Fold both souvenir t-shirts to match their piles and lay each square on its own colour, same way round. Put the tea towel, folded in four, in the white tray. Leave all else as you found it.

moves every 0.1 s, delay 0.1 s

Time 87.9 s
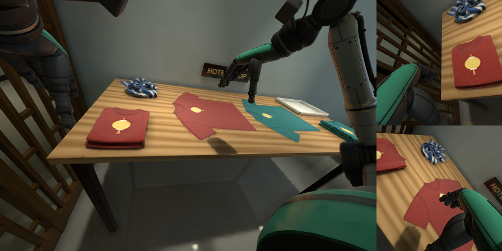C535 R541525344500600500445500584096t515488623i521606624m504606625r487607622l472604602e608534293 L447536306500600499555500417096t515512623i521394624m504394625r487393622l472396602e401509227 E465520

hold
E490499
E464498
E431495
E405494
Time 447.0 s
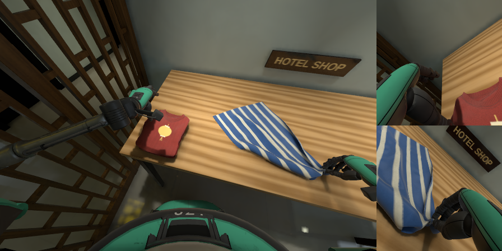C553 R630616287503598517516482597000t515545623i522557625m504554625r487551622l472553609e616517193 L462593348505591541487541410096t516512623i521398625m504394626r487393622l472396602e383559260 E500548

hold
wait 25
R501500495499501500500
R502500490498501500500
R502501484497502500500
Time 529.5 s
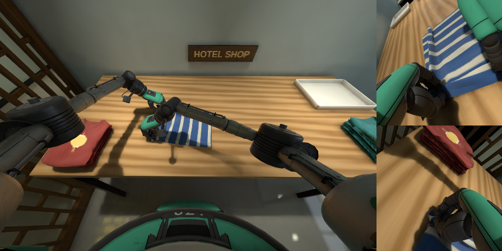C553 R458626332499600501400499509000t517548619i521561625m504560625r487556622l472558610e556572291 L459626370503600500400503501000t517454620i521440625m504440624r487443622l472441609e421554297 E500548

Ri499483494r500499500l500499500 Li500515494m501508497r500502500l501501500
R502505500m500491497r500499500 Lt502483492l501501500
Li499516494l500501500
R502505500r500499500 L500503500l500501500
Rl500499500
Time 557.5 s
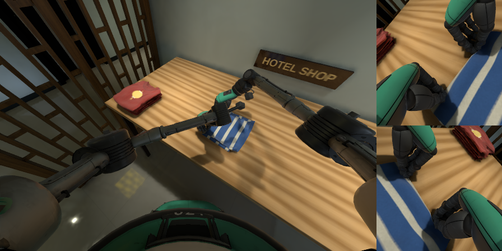C553 R545624368506599490402508519000t514547623i522554627m504552626r487547622l472549609e582559292 L523625342511599496544491411000t513454625i521450626m502454625r487453622l472451609e450575288 E500548

Rt501500502m500495500
Rt501501499m500498498
Rt502513494i498486495m501494496
Rt504526488i497479491m501490495
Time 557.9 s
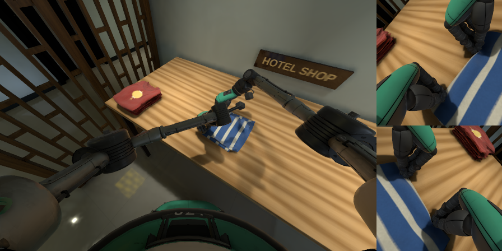C553 R545624368506599490402508519000t514547624i521553627m504550626r487547622l473549609e582559292 L523625342511599496544491411000t513454624i521449626m502454625r487453622l472451609e450575289 E500548

Rt504528487i498478490m501489495
hold
Rt505525488i496481491
hold
R500498500t506523489 L500498500t505472487i498518492m502507496r500499500
R500494500t504512494i498489495m502495497r500503500l499503500 L500494500t504482492i499511495m502503497r500496500l500497500
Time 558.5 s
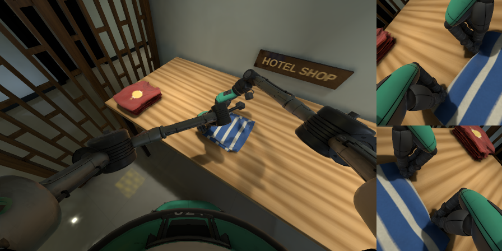C553 R545624368506599490402508519000t513551623i523550626m502549626r487547622l473549609e582559292 L523625342511599496544491411000t513454624i521449626m502454625r487453622l472451609e450575289 E500548

R501490500t502500499i499496498m501498498l500503500 L500490499t503495498i499504499m501500499
R503488499500501500500t502487502i499507501m501507500r500507500l500508500 L500489498501501500500t502509500i500495500m501491500r500493500l501494500
R505489498500502501500t501490502i498502500m500503500r500504500l500504500 L500491496501502500500t501505500i500499500m501496500r500496500l500496500
R506492497500503502500t501486502i498506500m501508501r500508500l500506500 L501494495501502501500t501509500i500495499m500492500r500492500l500493500
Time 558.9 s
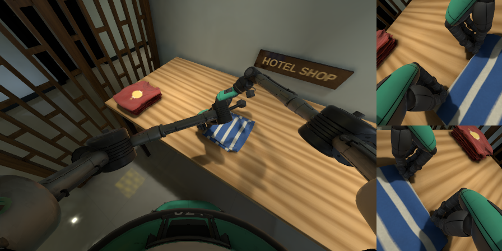C553 R546620368506599490402508520000t514549622i523554626m503551625r487552622l472555609e585558291 L523621341511599497543492410000t514458624i522447626m503449625r487448622l473447609e449574289 E500548

R507495497500503502500t501492501i499501499m500503500r500503500l500502500 L501497495502502501500t500503500i499498499m501497500r500497500l500496500
R506499497501503501500t501492500i499506499m501508499r500507500l500507500 L502499495502503500500t500507500i500493499m500492500r500493500l500494500
R505502498t500498500i500502500m501502500r500502500l500503500 L501502496501502500500t500503500i500497500m500497500r500498500
R502505499500501500500t500493500i500507500m501507500r500507500l500507500 L500505498t500507500i500493500m500493500r500493500l500493500
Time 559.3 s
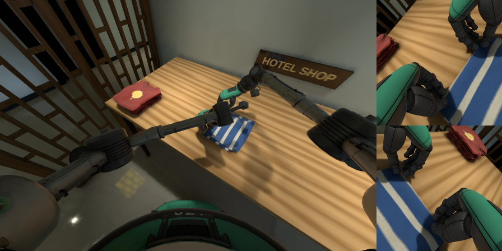C553 R548619367503600491403506524007t515536624i521558625m504558625r487559622l472560609e589559289 L524620339511599498540494408008t515464624i521442625m504442625r487441622l473440609e448574289 E500548

R501508500t500489500i500510500m500510500r500509500l500509500 L500506500t500511500i500489500m500489500r501491500l499489500
R500509500t500485500i500515500m500513500r500514500l500510500 L500507500t500514500i500486500m500486500r501489500l500487500
R500508500m500511500l500511500 L500506500t500511500r500490500l500489500
R499506500r500507500l500508500 L500506500r500493500
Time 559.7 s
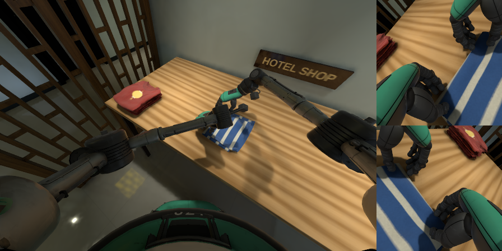C553 R549622367503599490403506524032t515523624i521571625m504570625r487571622l472570609e587560289 L524623339510599498540494408033t515477624i521429625m504429625r488431622l472427609e448575288 E500548

R500505499 L500504500m500498500
L500502499
hold
hold
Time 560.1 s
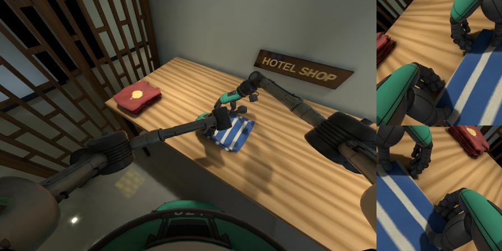C553 R549624367503599490403506524039t515520624i521574625m504574625r487575622l472577609e587560289 L524624339510599498540494408040t515481624i521426625m504426625r488425622l472423609e448576288 E500548

R500500500
R500501500 L500501500
R500502500 L500502500
R500503500 L500503500
R500504499 L500503500
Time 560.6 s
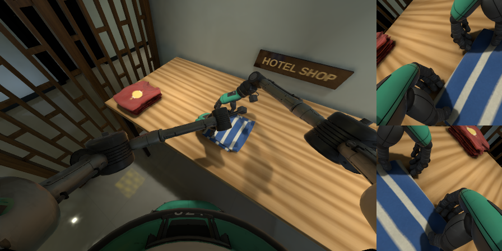C553 R549625367503599490403506524039t515520624i521574625m504574625r487575622l472577609e587561289 L524625339510599498540494408040t515481624i521426625m504426625r488425622l472423609e448576288 E500548

R500504499t500499500 L500502500
R500504499t500501500i500499500m500499500r500498500l500499500 L501502500t500498500m500501500r500502500l500501500
Rt500506500i500497500r500494500l500494500 L501502499t500496500i500501500r500505500l500505500
R502504499t501515498i500493499m500497500 Lt501488498i500505499m500502500
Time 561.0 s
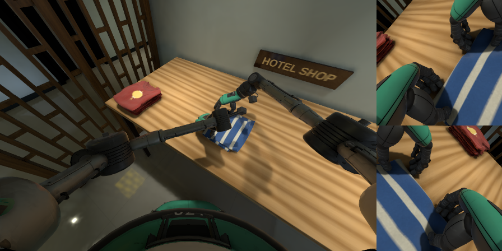C553 R549625367503600491403505524038t515520624i521573625m504573625r487573622l472575609e587561289 L524626339510599499540495408038t515479624i521426625m504426625r488427622l472425609e449576288 E500548

Rt502525494i499488498m500494499 L501502498t502481495i500510498m500505499r500504500l500504500
R502504499t503531490i499485496m500491498r500497500l500497500 L501502498t503473491i499515497m501508498l500503500
R502504499t502524491i500487496m500490498r500496500l500496500 L501502498t502477491i499513497m501509498r500503500l500503500
R503502498t501512495i500490497m500492499r500494500l500495500 L501501498t501485495i499510498m500507499r500504500l500504500
